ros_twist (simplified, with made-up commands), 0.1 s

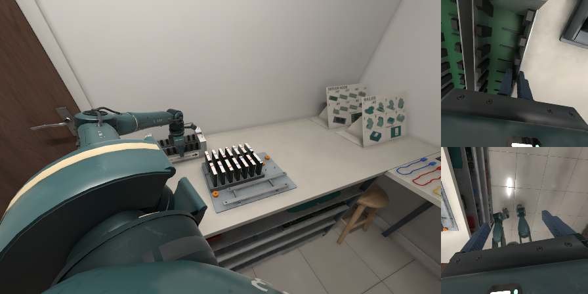R 398 -121 313, 0 0 -100, 0 -100 0, 110. L 272 683 55, 0 1 -100, -28 -96 -1, 12. Base. Head 54 36. Camera 81 74 538, 48 65 -59, 81 -59 0

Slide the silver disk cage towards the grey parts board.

right_twist: {linear: {x: 0.000, y: 0.000, z: 0.000}, angular: {x: 0.00, y: 0.00, z: 0.00}}
right_gripper: {position: 0.110}
left_twist: {linear: {x: -0.006, y: -0.046, z: -0.006}, angular: {x: 0.00, y: 0.00, z: 0.00}}
left_gripper: {position: 0.000}
cmd_vel: {linear: {x: 0.000, y: 0.000}, angular: {z: 0.00}}
head: {pan: 0.00, tilt: 0.00}
